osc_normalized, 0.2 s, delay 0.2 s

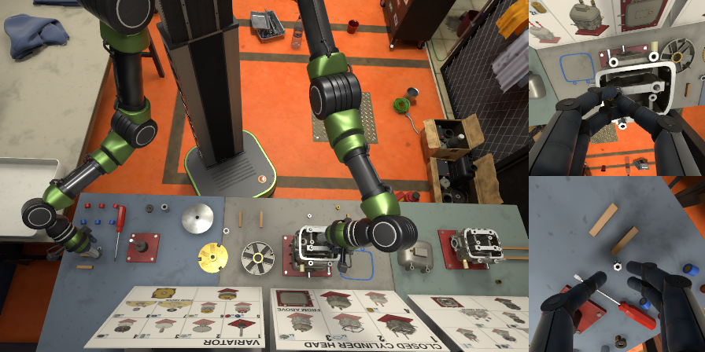R 323 -618 50, 0 0 -100, -94 -33 0, 25, tips 0 -22 145, 12 20 147, -12 20 147. L 704 20 254, 0 0 -100, -69 -73 0, 0, tips 0 7 143, 12 -9 147, -12 7 140. Base. Camera 740 -253 1080, -34 23 -91, 48 88 4

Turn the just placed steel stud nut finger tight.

[0.000, 0.000, 0.000, 0.000, 0.000, 0.000, 0.58, 0.000, 0.000, 0.000, 0.000, 0.000, 0.000, 0.000, 0.000, 0.000, 0.000, 0.000, 0.000, 0.000, 0.000, 0.000, 0.97, 0.000, 0.028, 0.003, 0.000, -0.029, 0.002, 0.000, -0.041, 0.011, 0.000, 0.000, 0.000]
